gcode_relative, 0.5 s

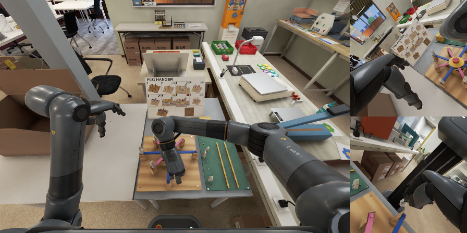R 311 -15 175, -18 -7 -98, -93 -31 19, 0, tips 16 40 122, 23 47 123, 6 59 124, -14 43 56. L 460 253 342, -1 1 -100, -94 34 1, 96, tips 17 13 122, 29 -106 123, 6 -107 125, -18 -107 121. Base. Head 0 49. Camera 129 0 755, 66 0 -75, 0 -100 0

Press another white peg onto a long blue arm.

T1 G91 G1 X4.4 Y39.4 Z-5.6 A-0.1 B-0.1 C17.7 S0.0
